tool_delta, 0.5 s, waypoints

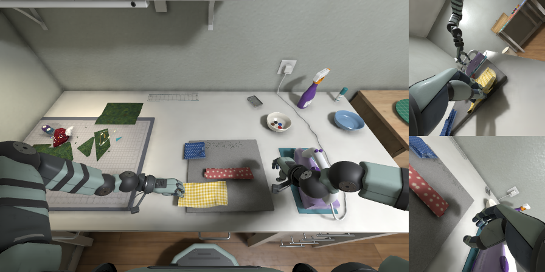R 270 587 281, 0 100 8, 0 -8 100, 33, tips 12 16 104, 18 63 105, 3 62 105, -11 62 102. L -92 660 226, 49 87 1, -87 49 -2, 0, tips 12 -34 106, 19 -42 106, 4 -42 106, -11 -38 102. Base. Head 0 52. Camera 817, 0 79 61, 100 0 0

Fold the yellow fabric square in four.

R500500500500500500501t500501500i500500500m500500500r500500500 L500522481495500500500t502481494i497511495m500508496r500500500
